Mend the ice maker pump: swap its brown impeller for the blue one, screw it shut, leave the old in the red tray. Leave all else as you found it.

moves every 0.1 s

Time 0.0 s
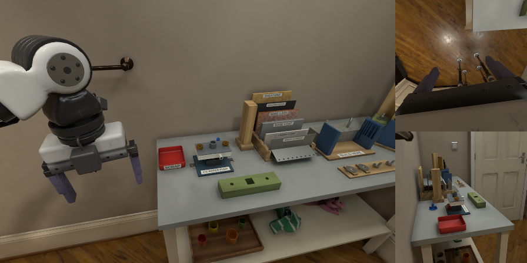C533 R459578309501600502593498536110e414549235

R500500500500500500460
R504502507499509501460
R510506518498524501460
R517510531498540501500
R521513540499551501500
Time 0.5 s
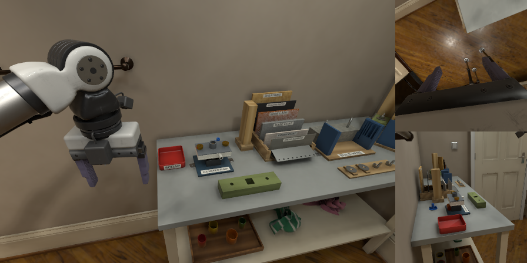C533 R463580318500600499600500498089e413551247

R524514545501556500460e504510558
R525514546501558500463e509509556
R526513546501559500500e514502550
R526514547501560500500e516507552
R525514547501560500500e518505547
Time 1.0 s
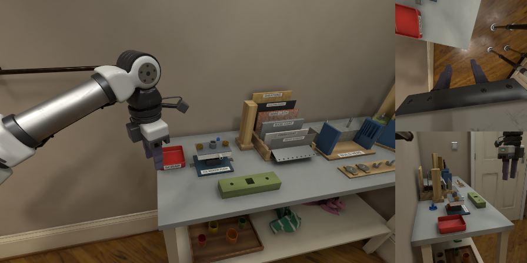C533 R476587341500600500551500414045e418556275

R525514546501559500500e521506546
R525514546501559500500e523507544
R525514547501559500500e526504541
R525514547501559500500e527507540
R525514547501559500500e529512540
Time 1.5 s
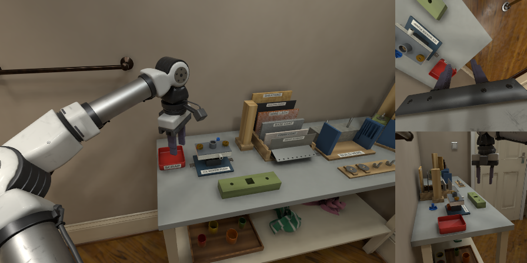C533 R489595364500600500453500412045e430559297

R526514546500560500500e532507537
R525515546501560500500e534504533
R525513546501559499500e536507532
R524514547501559499500
R522513542501553500500
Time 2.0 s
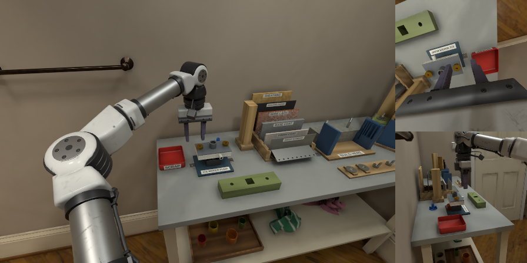C533 R501602387500600499400500494045e448564315

R518510534501543500500
R511506522501527500500
R503502511501512500500
hold
R499499500
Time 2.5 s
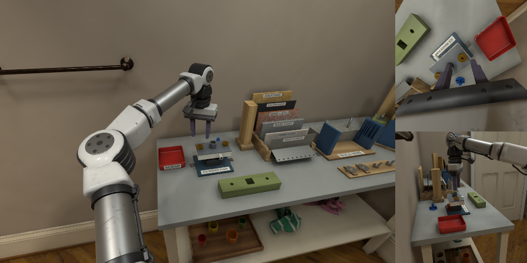C533 R505604394499600499404500527045e458566321

hold
R500503500501501499496
R499513501501505499500
R498524501500507500500
R498530502500507500500
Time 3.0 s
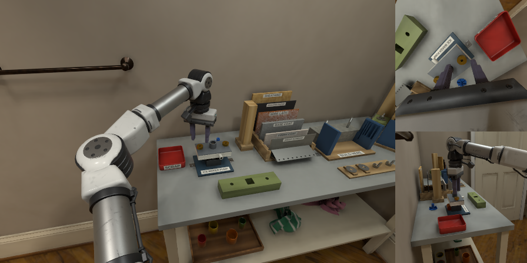C533 R505610395500600500406500533041e456569321

R499527501500504500500
R499520500500502500500
R499513500
R500507500
hold
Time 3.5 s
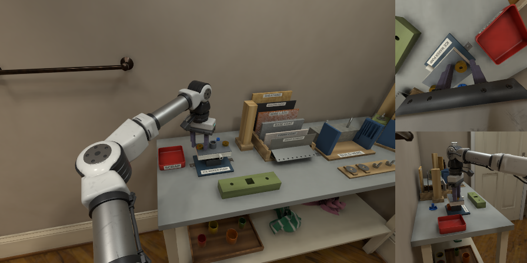C533 R505618395500600500407500536041e454574321

R500500500
R500500500500500500460
hold
hold
hold
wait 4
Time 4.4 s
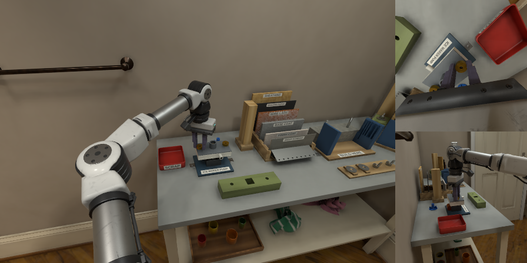C533 R505618395500600500407500536026e454574321

R500499500500488500500
R500499500500474500500
R500499500500457500500
R499498500499445500500
R499498500499438500500
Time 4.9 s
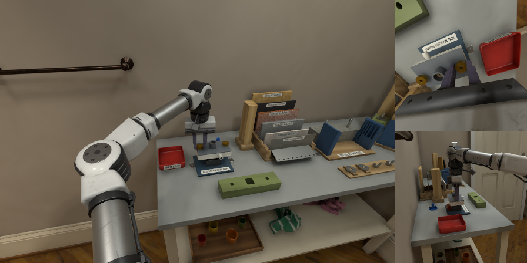C533 R505618395500600500401500484026e454573321

R499498500499436500500
R499497500500436500500
R499497500500437500500
R499496500499437500500
R499496500499437500500
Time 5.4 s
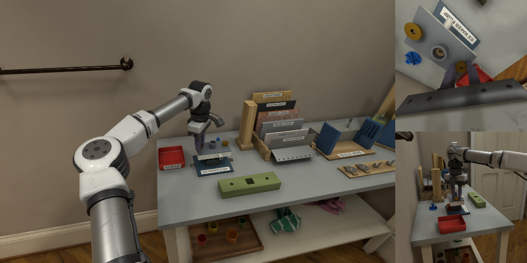C533 R505618395500600500468500405026e454570320

R499496500499436500500
R499496500499436500500
R499496499499436500500
R499496499499437500500e501497500
R499496499499437500500e501496500
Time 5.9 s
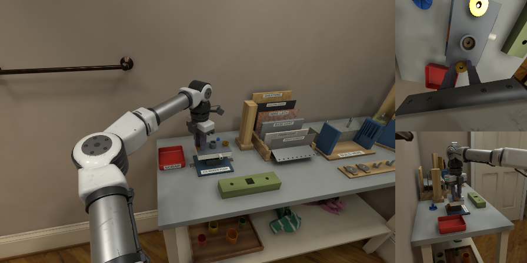C533 R505618395500600500570500428026e455567320

R499496499499437500500
R499496499499436500500
R500496499499436500500
R500496499499437500500
R500496499499437500500
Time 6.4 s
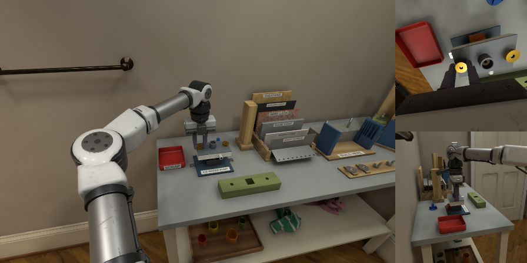C533 R504618395500600500596500529026e455565319

R500496499499437500500
R500496499499437500500
R501496499499437500500
R501496499499436500500
R501496499499436500500
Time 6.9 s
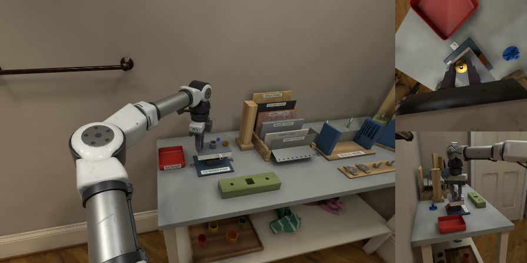C533 R504618395500600500530500596026e456560318

R501497499499439500500
R501497499499449500500
R501497499499462500500
R501497500499479499500
hold
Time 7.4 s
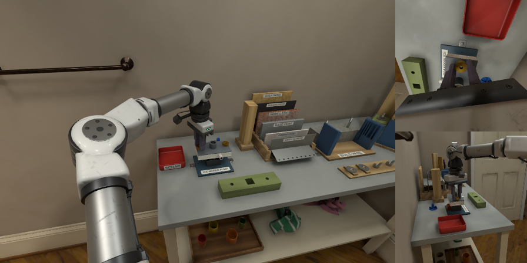C533 R504618395500600500445500583026e458556318

hold
R501497500500500500500
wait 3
R501499500500500499510
R501500500500503499509
R501501500500517500500
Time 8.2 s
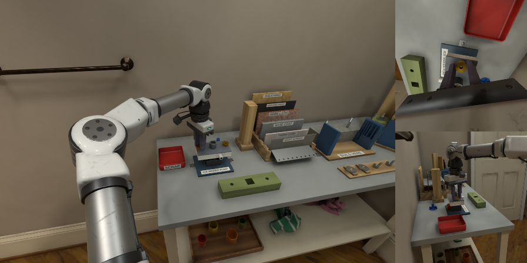C533 R505618395501600500444500583034e458556318

R500502500500535500500
R499502500500550500500
R499500500501559500500
R500500499501564500500
R500500500501565500500
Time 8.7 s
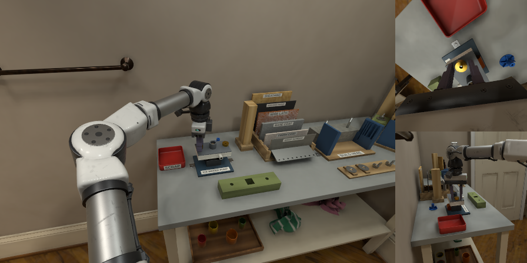C533 R505618395500600500524500597035e456560319

R499500500500565500500
R499500500500565500500
R500500500501565500500
R500500500501565500500
R500500500501565500500
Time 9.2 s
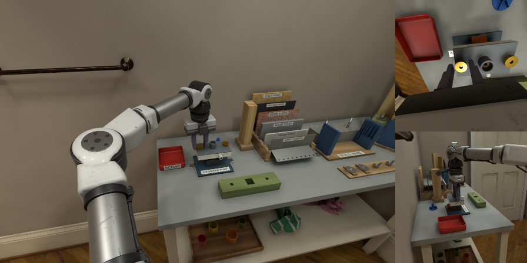C533 R505618395500600500598500521035e455565320

R500500500500565500500
R500500500500565500500
R499500500500565500500
R500500500501565500500
R500500500501565500500
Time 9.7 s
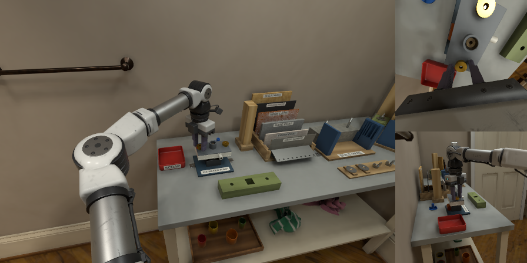C533 R504618395500600500561500421035e455568320

R500500500501565500500
R500500500500565500500
R500500500500565500500
R500500500500565500500
R500500500501564500500
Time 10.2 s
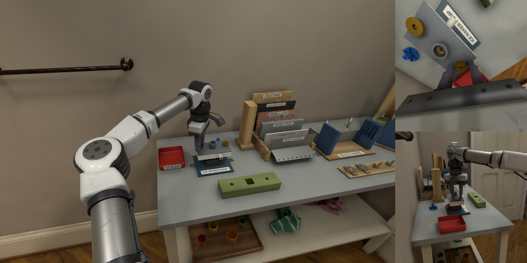C533 R505618395500600500455500411035e454571321

R500500500501563500500
R499500500500557500500
R499500500500548500465
R500500501500528500500
R501500500500508500500
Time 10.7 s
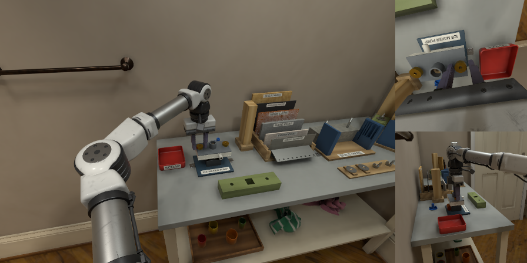C533 R504618395500600500403500476035e454573321

R501499500500485500500
R500499500500467500500
R499499500500451500500
R499498500500441500500
R499498500499436500500
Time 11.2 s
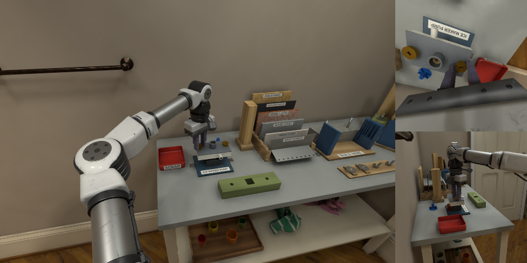C533 R505618395500600501433500426026e454571321

R499497500499435500500
R499497500499435500500
R499496500499435500500
R499496500499435500500
R499496500499435501500e502495499
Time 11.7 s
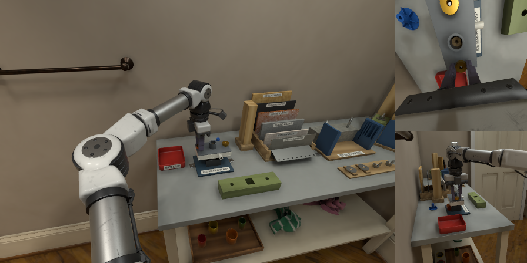C533 R505618395500600500537500407026e455568320

R499496500499435501500
R499496500499435500500
R499496500499435500500
R499496500499435500500
R499496499499434500500
